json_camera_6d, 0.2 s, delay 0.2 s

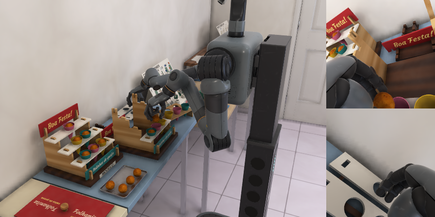R -162 -21 1916, 1 91 41, -92 -16 37, 57, tips 16 10 124, 27 84 125, 6 84 125, -13 40 66. L -35 39 1534, 2 91 42, 99 -6 10, 30, tips 17 -24 123, 26 -70 125, 6 -70 125, -13 -41 59. Base. Camera 837, -1 -91 -42
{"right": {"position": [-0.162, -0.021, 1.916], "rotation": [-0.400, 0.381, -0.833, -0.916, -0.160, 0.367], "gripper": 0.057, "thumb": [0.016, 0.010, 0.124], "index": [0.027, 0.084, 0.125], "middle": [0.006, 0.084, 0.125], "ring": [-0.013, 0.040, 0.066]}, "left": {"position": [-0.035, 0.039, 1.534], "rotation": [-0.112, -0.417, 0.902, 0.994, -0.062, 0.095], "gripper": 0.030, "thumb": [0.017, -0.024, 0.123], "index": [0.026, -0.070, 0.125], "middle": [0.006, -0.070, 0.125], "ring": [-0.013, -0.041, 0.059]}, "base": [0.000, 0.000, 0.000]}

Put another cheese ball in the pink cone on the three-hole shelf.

{"right": {"position": [-0.162, -0.021, 1.916], "rotation": [-0.400, 0.381, -0.833, -0.916, -0.160, 0.367], "gripper": 0.058, "thumb": [0.017, 0.010, 0.124], "index": [0.027, 0.083, 0.125], "middle": [0.006, 0.083, 0.125], "ring": [-0.013, 0.040, 0.066]}, "left": {"position": [-0.033, 0.039, 1.539], "rotation": [-0.104, -0.417, 0.903, 0.995, -0.057, 0.088], "gripper": 0.015, "thumb": [0.018, -0.031, 0.122], "index": [0.026, -0.067, 0.124], "middle": [0.006, -0.068, 0.124], "ring": [-0.013, -0.041, 0.059]}, "base": [0.000, 0.000, 0.000]}
